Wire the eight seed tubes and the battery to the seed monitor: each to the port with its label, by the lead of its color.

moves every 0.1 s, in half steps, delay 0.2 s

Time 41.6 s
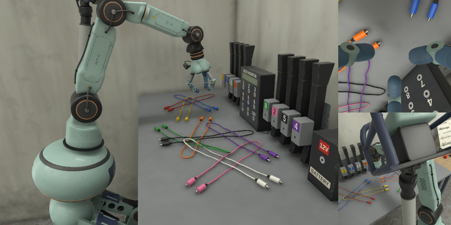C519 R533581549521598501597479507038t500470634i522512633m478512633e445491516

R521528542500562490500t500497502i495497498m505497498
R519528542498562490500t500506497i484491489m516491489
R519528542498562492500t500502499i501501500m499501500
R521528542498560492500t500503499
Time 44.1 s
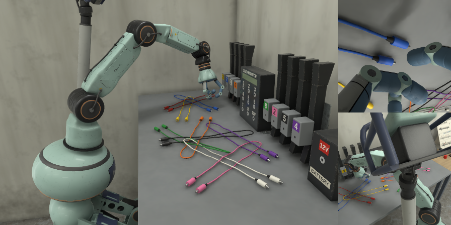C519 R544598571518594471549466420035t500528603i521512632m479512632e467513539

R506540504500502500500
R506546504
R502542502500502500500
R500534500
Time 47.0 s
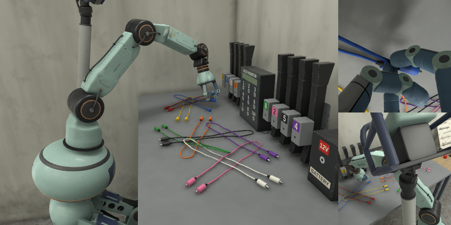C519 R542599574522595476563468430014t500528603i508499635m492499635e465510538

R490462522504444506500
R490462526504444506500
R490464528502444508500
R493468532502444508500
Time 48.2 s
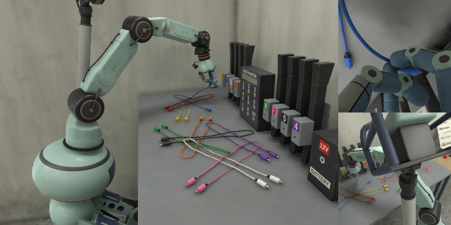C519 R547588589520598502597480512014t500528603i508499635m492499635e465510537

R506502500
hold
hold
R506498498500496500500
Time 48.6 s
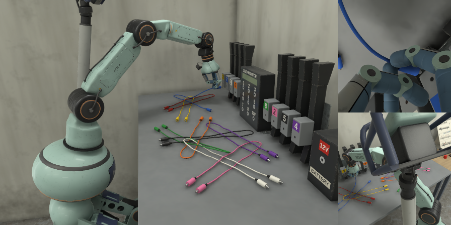C519 R549589589521598503597479512014t500528603i508499635m492499635e467512538

R512494498500494500500
R514494496500494502500
R514496498502494502500
R514498498
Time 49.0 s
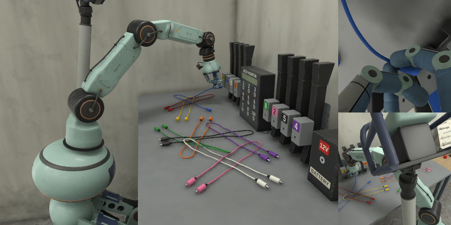C519 R551588589520598503597480515014t500528603i508499635m492499635e468513538

R514498500500500500500
R512500500
R512500502
R512500502
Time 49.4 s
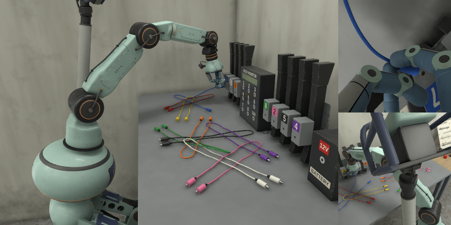C519 R554588589519598504597480516014t500528603i508499635m492499635e470515539

R510500500
R506500500
hold
hold
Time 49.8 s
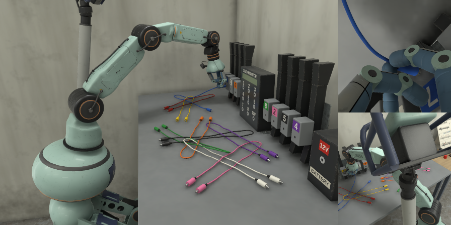C519 R556588589519598504597480516014t500528603i507498635m492497635e472517539

R506500500502500484500
R510500500503500468500
R512496500505500460500
R516496502505500460500
R518496504505498460500
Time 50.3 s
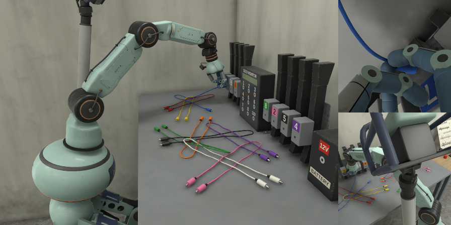C519 R557588589534594505593466516015t500528603i508495634m492495634e466510537

R520496504505498464500
R522496504504498476500
R526496504
hold
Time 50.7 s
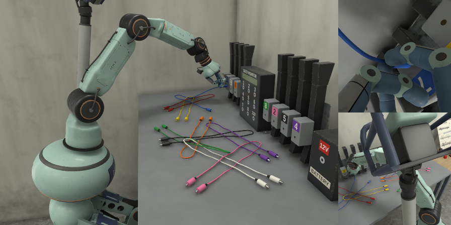C519 R560587589556582508581443515020t500528603i508491632m492490632e461505534

hold
hold
R516498502
R506498502
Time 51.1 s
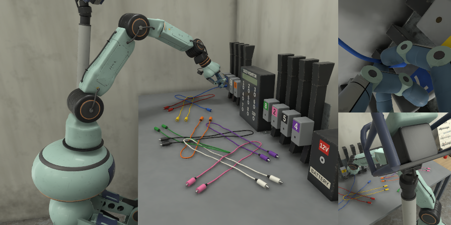C519 R561587590558581509580442515023t500528603i508488631m492487630e461506535

R496500500
R484500498
R478500498
R484500500
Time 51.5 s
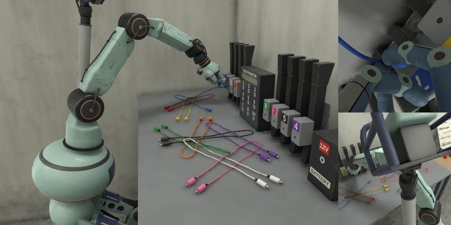C519 R559587589558581509580441514019t500528603i508492633m492491632e460504534

hold
R496498500
hold
Rt500489514i499503496m502503497
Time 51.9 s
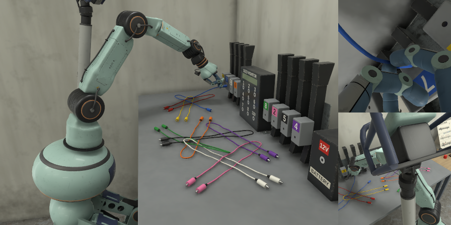C519 R557588589558581509580441514014t500528603i508499636m492498636e459503533

Rt500462529i510510495m491511496
Rt500453526i516515494m484515495
Rt500464515i516515495m484516495
R498498500t500476505i507507500m493508499
R498488500t500484503i501501503m499502502
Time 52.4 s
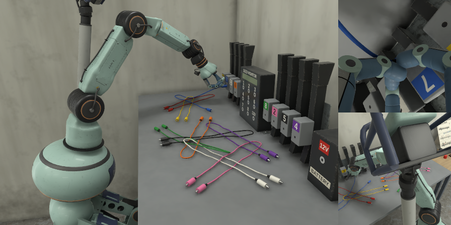C519 R557587589558581509579441514025t500486630i520512630m479511631e458503533

R498474500t500488502i498498503m502498503
R496464500t500493501m502498502
R494462500t500501500
R494468498t500506500
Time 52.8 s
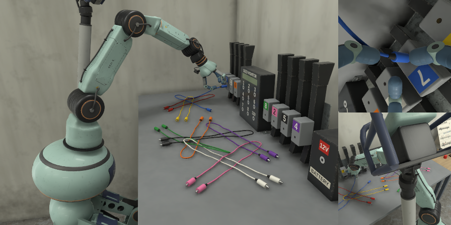C519 R556583589558581509579441514038t500470633i522513633m478513633e457501532

R494480498
R498490500
hold
hold
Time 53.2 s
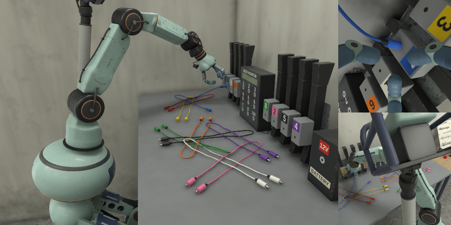C519 R555578589558581509579441514034t500475633i521512633m479512633e455500531

hold
Rt500517503
Rt500523500
Rt500528490
Rt500531477
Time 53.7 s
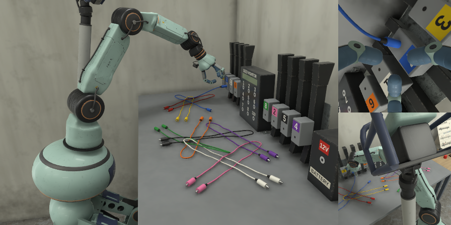C519 R555577589558581509579441514024t500489636i521512633m479512633e455500531

Rt500528473
Rt500521478
hold
hold
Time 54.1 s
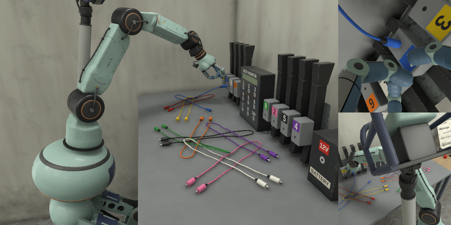C519 R555577589558581509579441514031t500522611i521512633m479512633e455500531

hold
R470498494500502500500
R444496485500504500500
R440494479500518502500
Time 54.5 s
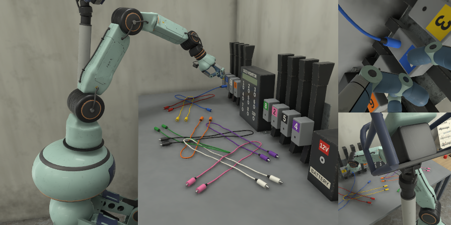C519 R555577589558581509579441514036t500529603i521512633m479512633e453499530

R452498475500536506500
R457500467500546508500
R455502457502552508500
R455502451502556508500
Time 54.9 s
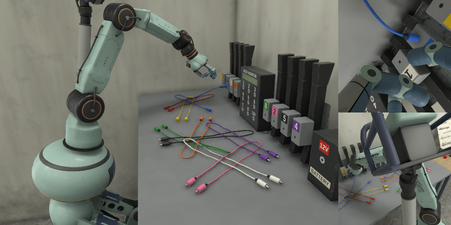C519 R543577583557582499582443499036t500529603i521512633m479512633e448495528

R457502447502558508500
R457502445504560508500
R459504443506558508500
R459504443506558508500
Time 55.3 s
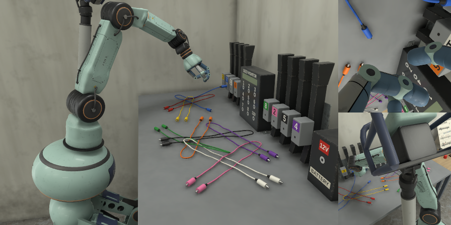C519 R533577571547585478577448464036t500529603i521512633m479512633e446494527

R459504441506560508500
R459506441506560506500
R461510443506558506500
R463518443508558506500
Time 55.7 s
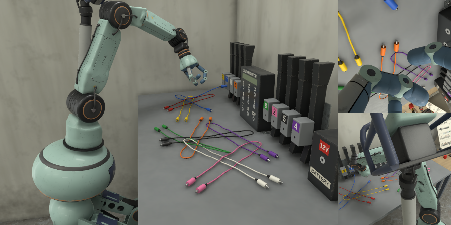C519 R523578558530589465556454431036t500529603i521512633m479512633e445493524

R465528445508558504500
R469540453508558502500
R475550462508556502500
R482554472508552500500
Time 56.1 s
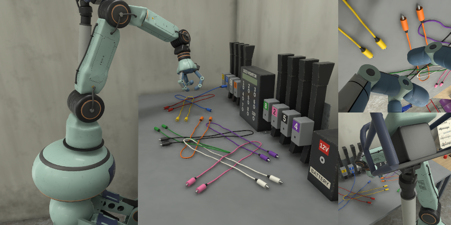C519 R515583546510592461522460411036t500529603i521512633m479512633e445493521

R488552480506546500500
R490548486504532500500
R494540490504520500500
R496522496
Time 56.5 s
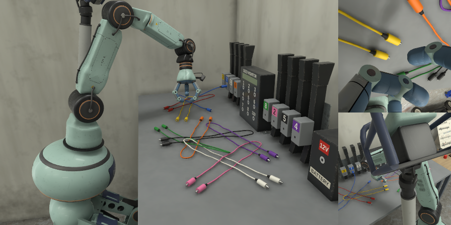C519 R510594540496594465488465407036t500529603i521512633m479512633e449495522

R500508498500502500500
hold
R500500500
R500502502
